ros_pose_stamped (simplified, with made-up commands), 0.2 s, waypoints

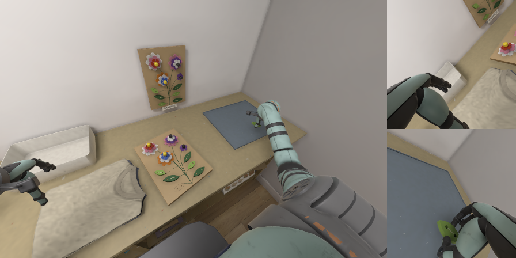R 408 -676 96, 0 0 -100, 47 -88 0, 12, tips 15 22 91, 15 55 92, 6 37 53. L 419 206 253, 0 0 -100, -100 0 0, 81, tips 13 10 103, 18 -89 104, 3 -90 105. Base. Head -30 40. Camera 113 -44 608, 60 -38 -70, -50 -87 4
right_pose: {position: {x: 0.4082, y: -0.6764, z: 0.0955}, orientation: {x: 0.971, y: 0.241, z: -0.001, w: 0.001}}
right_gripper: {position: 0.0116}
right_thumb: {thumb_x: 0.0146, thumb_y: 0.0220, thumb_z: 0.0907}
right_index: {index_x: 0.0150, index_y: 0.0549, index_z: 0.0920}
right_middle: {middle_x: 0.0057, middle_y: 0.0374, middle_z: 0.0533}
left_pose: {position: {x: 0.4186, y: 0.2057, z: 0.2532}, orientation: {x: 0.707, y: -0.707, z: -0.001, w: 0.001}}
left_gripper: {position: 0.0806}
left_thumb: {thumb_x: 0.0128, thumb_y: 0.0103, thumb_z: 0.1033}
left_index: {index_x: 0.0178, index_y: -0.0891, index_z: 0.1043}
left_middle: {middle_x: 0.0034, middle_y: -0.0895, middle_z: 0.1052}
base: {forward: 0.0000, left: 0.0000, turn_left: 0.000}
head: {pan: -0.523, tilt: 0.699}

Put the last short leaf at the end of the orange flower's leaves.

right_pose: {position: {x: 0.4084, y: -0.6765, z: 0.0953}, orientation: {x: 0.971, y: 0.241, z: -0.002, w: 0.001}}
right_gripper: {position: 0.0000}
right_thumb: {thumb_x: 0.0148, thumb_y: 0.0251, thumb_z: 0.0892}
right_index: {index_x: 0.0158, index_y: 0.0491, index_z: 0.0899}
right_middle: {middle_x: 0.0057, middle_y: 0.0375, middle_z: 0.0533}
left_pose: {position: {x: 0.4190, y: 0.2056, z: 0.2531}, orientation: {x: 0.707, y: -0.707, z: -0.002, w: 0.000}}
base: {forward: -0.0119, left: 0.0603, turn_left: -0.003}
